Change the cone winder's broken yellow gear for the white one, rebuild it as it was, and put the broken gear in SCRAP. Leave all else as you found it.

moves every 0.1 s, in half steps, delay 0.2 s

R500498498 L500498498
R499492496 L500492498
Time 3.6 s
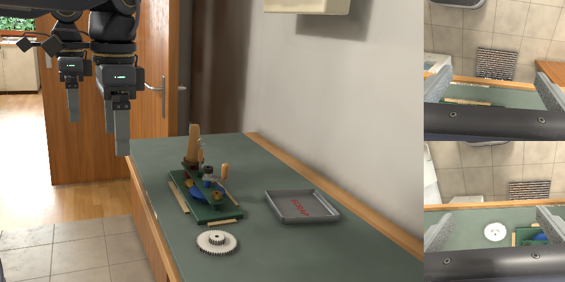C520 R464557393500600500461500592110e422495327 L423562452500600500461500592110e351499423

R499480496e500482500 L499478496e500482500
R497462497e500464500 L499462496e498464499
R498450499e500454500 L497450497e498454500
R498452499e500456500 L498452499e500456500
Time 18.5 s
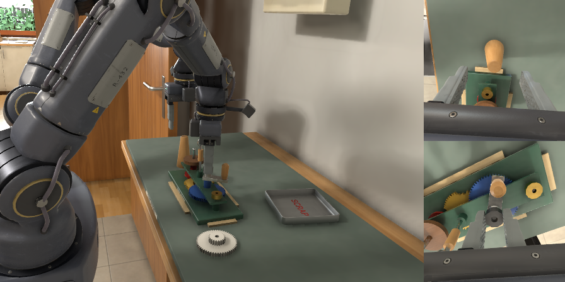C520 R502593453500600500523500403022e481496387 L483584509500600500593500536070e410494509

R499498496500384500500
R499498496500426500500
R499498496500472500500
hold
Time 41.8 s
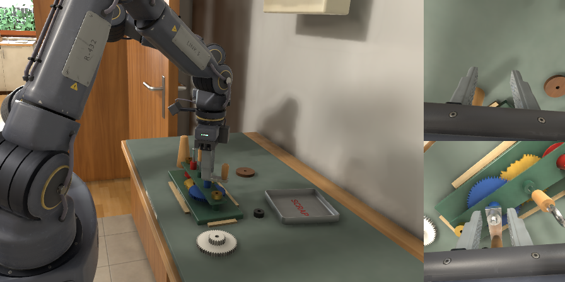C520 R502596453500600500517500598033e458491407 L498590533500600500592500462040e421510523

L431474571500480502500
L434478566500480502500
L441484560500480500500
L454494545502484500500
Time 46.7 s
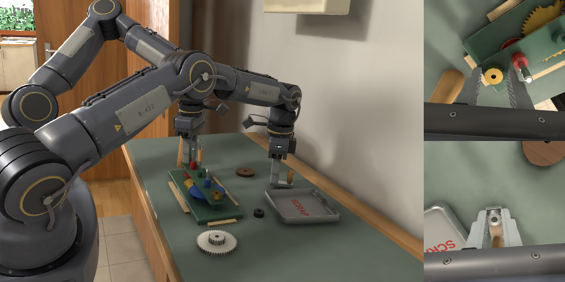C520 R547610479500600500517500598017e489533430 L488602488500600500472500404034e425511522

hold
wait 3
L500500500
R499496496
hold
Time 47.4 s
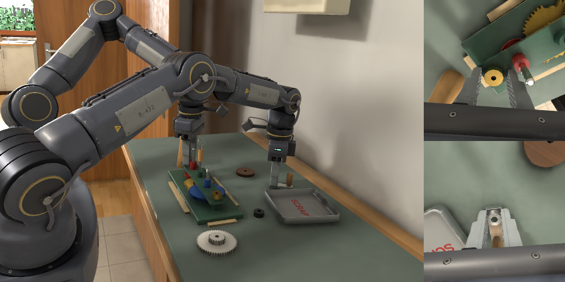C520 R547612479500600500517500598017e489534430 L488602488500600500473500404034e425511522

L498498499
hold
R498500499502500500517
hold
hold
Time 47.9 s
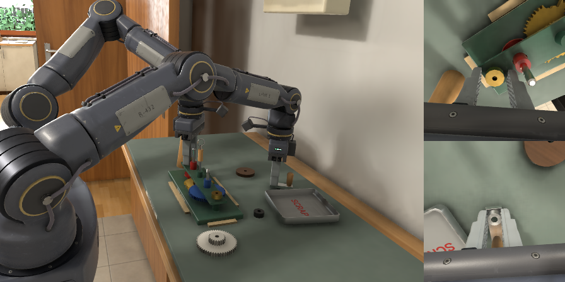C520 R547611479500600500517500598017e489533430 L488602489500600500473500404034e425511522

hold
R499498496
hold
R499496496
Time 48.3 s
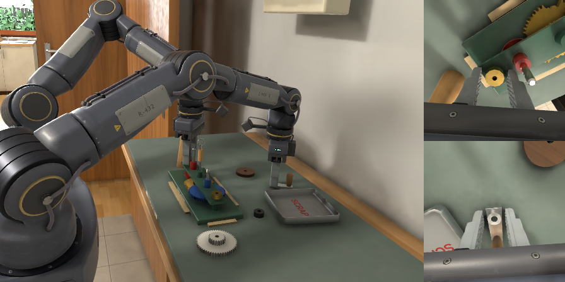C520 R547611479500600501517499598034e489533429 L488602489500600500473500404034e425511522

R498482499
R495468495500506500500
R483458484500538500500
R471458466500576500500e464440495
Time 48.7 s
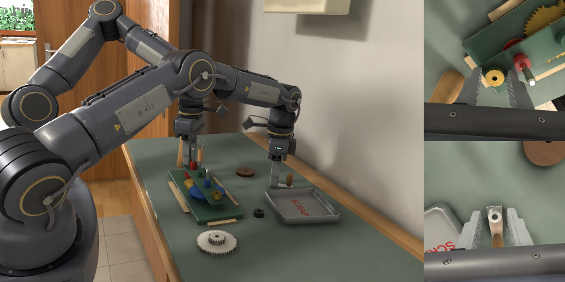C520 R547608479500600501519499598034e488531429 L488602489500600500473500404034e425511522

R457462451500596500500
R446468442500600500500
R438472435500602500500
R437478431498600500500
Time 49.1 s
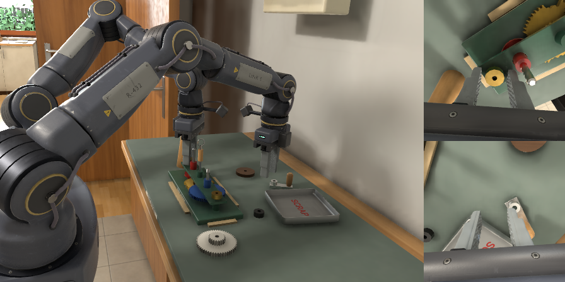C520 R539601470500600501573499568034e478515426 L488602489500600500473500404034e425511522

R437480430498600500500
R435482430500600500500
R435486430500600500500
R437490431499600502500
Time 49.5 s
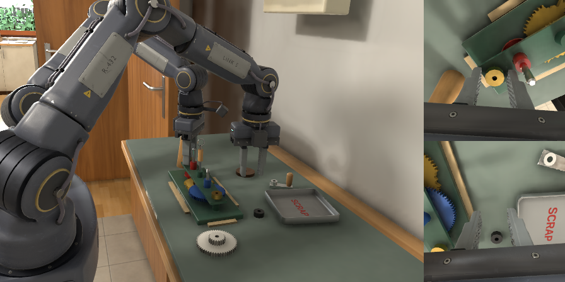C520 R525597456501600500600499502034e463502422 L488602489500600500473500404034e425511522

R437494431499602502500e432476499
R440500437500600500500
R449510447500600500500
R460520458498594500500e444524547
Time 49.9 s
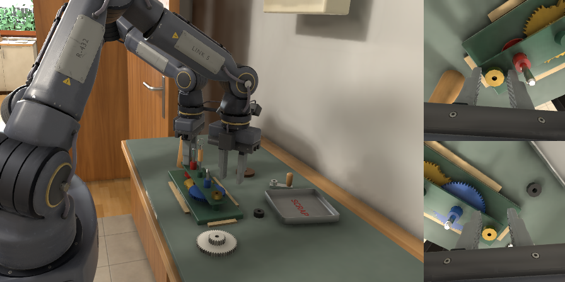C520 R512595443500600500576500436034e449495421 L488602489500600500473500404034e425511522

R477526475498560500500e459538558
R492524492e484532541
R499520496500502500500
R501514496
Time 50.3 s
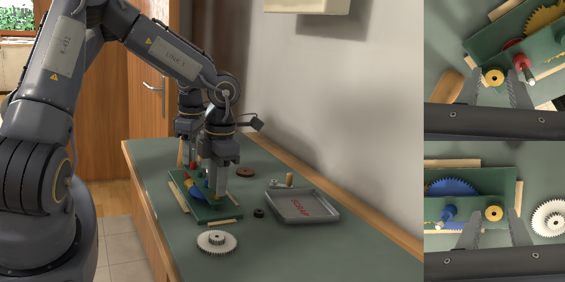C520 R507600437500600500541500409034e441500429 L488603489500600500473500404034e425511522

R500508498
hold
hold
hold
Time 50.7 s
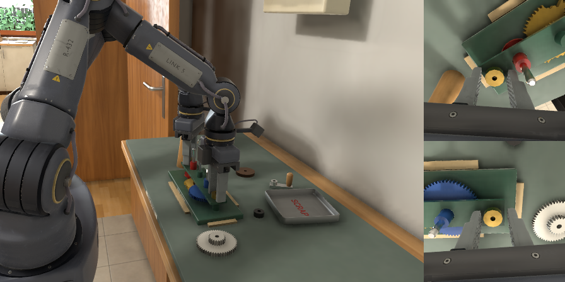C520 R507602437500600500541500409034e441501430 L488602489500600500473500404034e425511522

L500498498500502500500
R498498500500500500466 L500498498500502500466
hold
hold
hold
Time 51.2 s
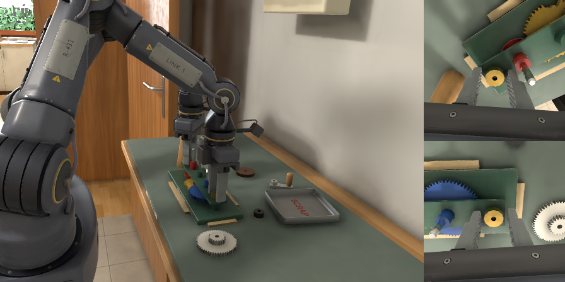C520 R507602438500600500541500409034e441501430 L488602489500600500472500404034e425511522

hold
L500498498500500500500
R500498498500492500500 L500498498500492500500
R500498498500450500500 L500498498500450500500
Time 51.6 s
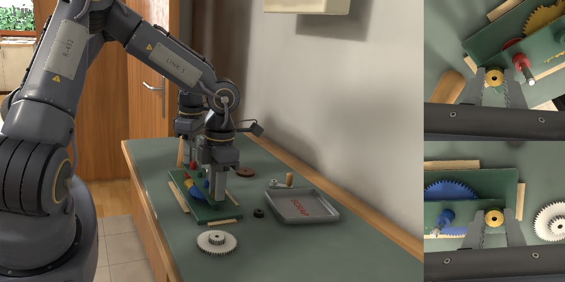C520 R507602438500600500541499409024e441501430 L488602489500600500472500404024e425511522

R500498498500404500500 L500498498500404500500
R500498498500382500500 L500498498500382500500
R500498498500378500500 L500498498500378500500
R500498498500376502500 L500498498500376500500
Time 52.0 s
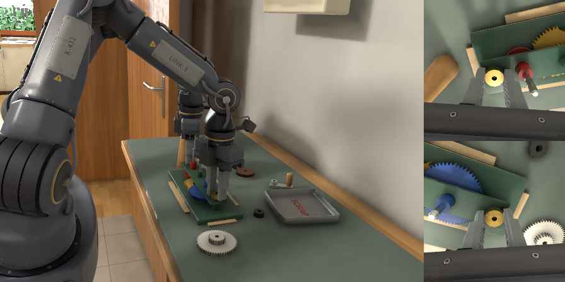C520 R507602438500600500583499445024e446497424 L488602489500600500528500404024e425507518

R500498498500376502500 L500498498500376500500
R498498499500376502500 L500498498500374500500
R498498499500378502500 L500498498500376500500
R498498499500376502500 L500498498500374500500
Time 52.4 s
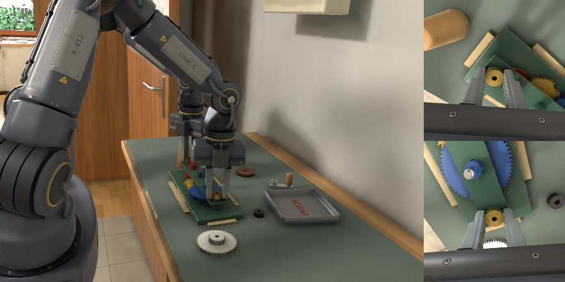C520 R507602437501600499595500530024e453492414 L488602489500600500592500461024e426503512

R498498499500376502500 L500498498500376500500
R498498499500376502500 L500498498500376500500e504486476
R498498499500378502500 L500498498500378500500
R497498497500376502500 L500498498500376500500
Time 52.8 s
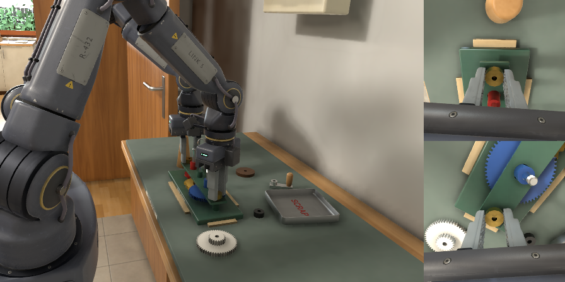C520 R508602438501600500536500593024e460490404 L488602489500600500588500548024e426499506

R497498497500376500500 L500498498500376500500
R497498497500376500500e527504470 L500498498500374500500
R497498497498376500500 L500498498500374500500
R497498497498378500500 L500498498500378500500
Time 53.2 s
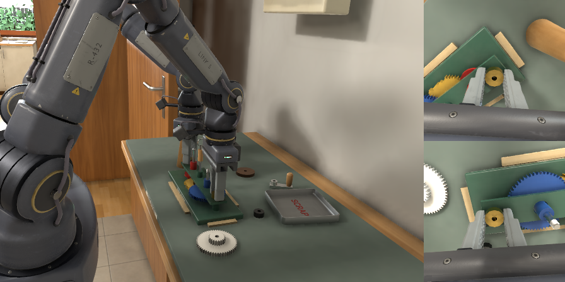C520 R508602438500600501449500586024e467490396 L488602489500600500516500599023e427496500

R497498497498376500500 L500498498500378500500
R497498497500374500500 L500498498500374500500
R497498497500378500500 L500498498500378500500
R499498496498376500500 L500498498500376500500
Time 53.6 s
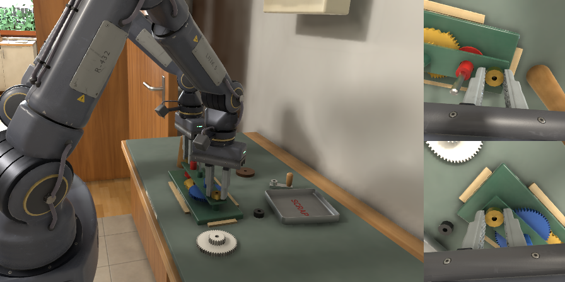C520 R507602438500600500401500514024e473491390 L488602489500600500434500575023e428493493

R499498496498376500500 L500498498500376500500
R499498496500378500500 L500498498500376500500
R499498496500378500500 L500498498500378500500
R499498496500378500500 L498498499500378500500
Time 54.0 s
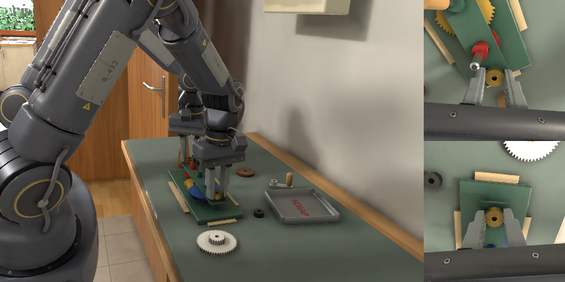C520 R507602438500600500428500431024e478494384 L488602489500600500400500495023e429492485

R499498496500378500500e520512482 L498498499500376500500e510498465
R499498496500376500500 L498498499500376500500
R499498496500378500500 L498498499500378500500
R499498496500376500500 L498498499500376502500
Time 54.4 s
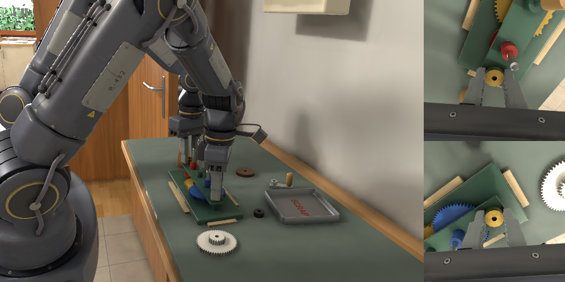C520 R507602438500600500508500400024e483496380 L488602489500600500442500419023e431491477

R500498498500384500500 L498498499500384502500e521508431
R500498498500428500500 L498498499500428500500
R500498498500472500500
hold
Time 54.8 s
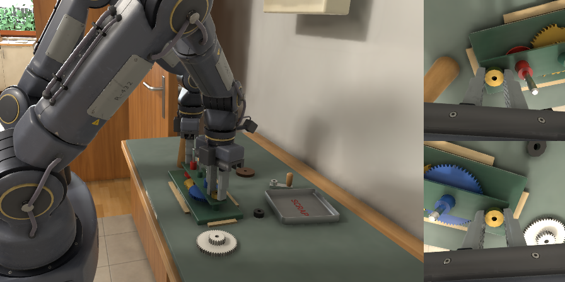C520 R507602438500600500576500435024e487499376 L488602489500600500515500401023e434492465

L500498498500500500500
hold
hold
R500498498500502500510 L500498498500500500510
R500498498500502500507 L500498498500500500508
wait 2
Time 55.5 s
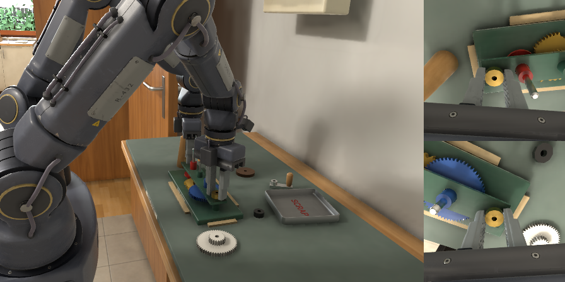C520 R507602438500600500576500435024e487499376 L488602489500600500516500401023e434492465

R498498499500500500500
hold
R496500499500508500500 L496498501500510500500
R498500499500550500500 L496498501500550500500
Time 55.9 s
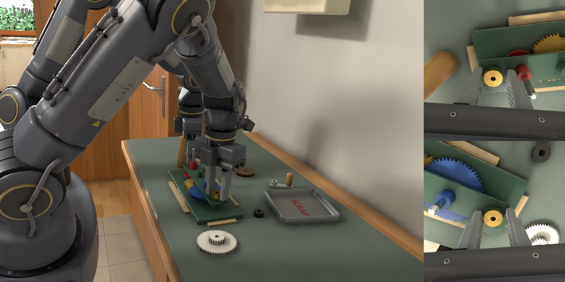C520 R508602437500600500576500435031e487499376 L489602488500600500516500401031e434492465

R498498500500594500500 L498500500500594500500
R497498503500618500500 L498500500500618500500
R498498500500624500500 L498498500500624500500
R498498499500624500500 L498498499500624498500
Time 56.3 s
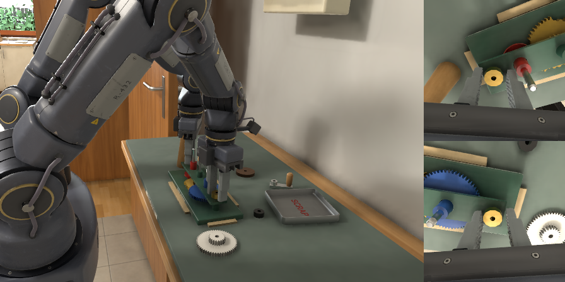C520 R507602437500600500539500408031e484497378 L488602488500600500470500405031e432491472

R498498499500624500500 L498498499500624498500
R498498500500624500500e474486529 L498498500500624500500
R498498500498626500500 L498498500500624500500
R498498500500622500500 L498498499500622500500
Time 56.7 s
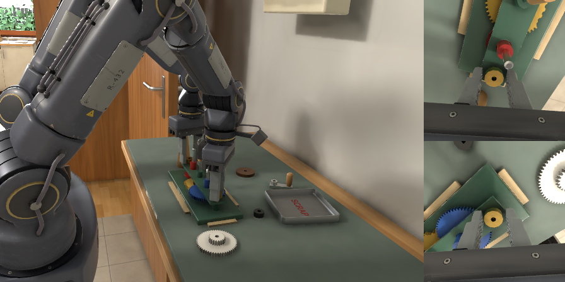C520 R507602437500600500452500412031e479494383 L488602489500600500407500464031e430491481

R498500499500622500500 L498498499500622500500
R498500499500624500500 L498500499500624500500
R498500499500624500500 L498500500500624500500
R498498499500624500500 L498498500500624500500
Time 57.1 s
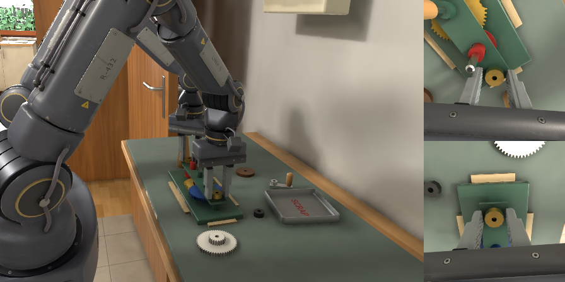C520 R507602437500600500402500482031e474492388 L488602489500600500413500550031e429492489

R498498499498622500500 L500498498500622500500
R500498500498624500500 L500498498500624500500
R500500500500626500500e469496539 L498500499500626500500
R498498499500622500500 L498498500500622500500
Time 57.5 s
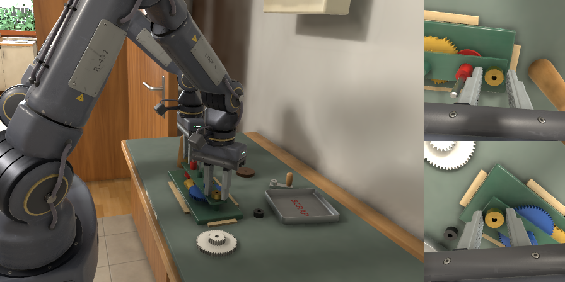C520 R507602437500600500425500566031e469490395 L488602488500600500486500599031e427494496

R498498499500624500500 L498498499500624500500
R500498498500622500500 L500498498500624500500
R500500498500624500500 L500500498500624500500
R498500499500624500500 L498500499500624500500
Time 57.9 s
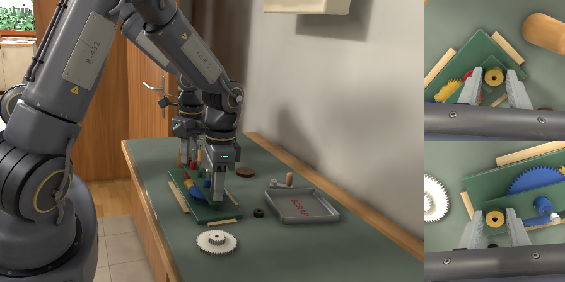C520 R507602437500600500505500600031e462490402 L488602489500600500568500573031e426497503

R498500499500624498500 L498500499500624500500
R498498499500624498500 L498498499500624500500
R498498499500624500500 L500498498500626500500
R498498499500626500500 L500498498500626498500
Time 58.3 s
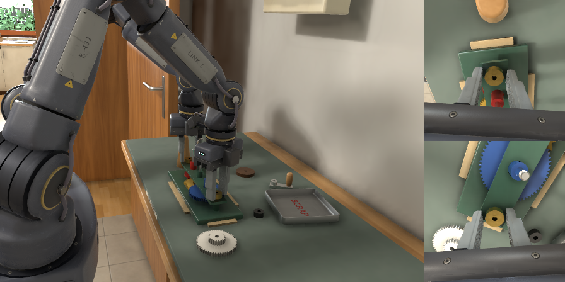C520 R507602437500600500580500559031e455491411 L488602489500600500600500493031e426500509

R500500498500624500500 L500500498500624498500
R500500498500622500500e464526555 L498500499500622500500
R500500498500614500469 L498500499500614500469
R498498500500574500500 L500498498500574500500
